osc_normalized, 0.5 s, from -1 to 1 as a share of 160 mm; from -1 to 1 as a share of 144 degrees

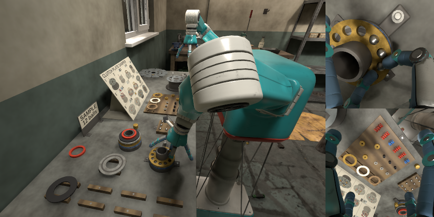R 280 -292 1152, 0 0 -100, 0 100 0, 126, tips 0 -72 123, 71 0 123, 0 71 123, -71 0 123. L 341 257 890, 27 -2 -96, -4 -100 0, 15, tips 0 14 110, 83 0 118, 0 -14 110, -89 0 115. Camera 318 713 1366, 11 -85 -51, -99 -13 1

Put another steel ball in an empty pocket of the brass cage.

[0.000, 0.000, 0.000, 0.000, 0.000, 0.000, -1.00, 0.000, 0.000, 0.000, 0.000, 0.000, 0.000, 0.000, 0.000, 0.000, 0.000, 0.000, 0.000, 0.088, -0.384, 0.248, 0.007, 0.044, -0.061, 0.69, 0.000, 0.013, 0.003, 0.040, 0.000, -0.030, 0.000, -0.013, 0.004, -0.015, 0.000, -0.013]
